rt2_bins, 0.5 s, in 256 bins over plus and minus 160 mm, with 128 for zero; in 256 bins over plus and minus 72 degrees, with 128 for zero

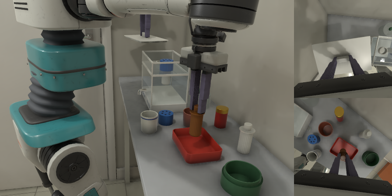R 297 -345 140, 0 0 -100, -1 -100 0, 20. L 555 263 271, 0 0 -100, -23 -97 0, 49. Base. Camera -216 -767 420, 57 74 -37, 80 -60 2

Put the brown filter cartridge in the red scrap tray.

0 128 128 96 128 128 128 255 128 128 128 128 128 128 177 128 128 128
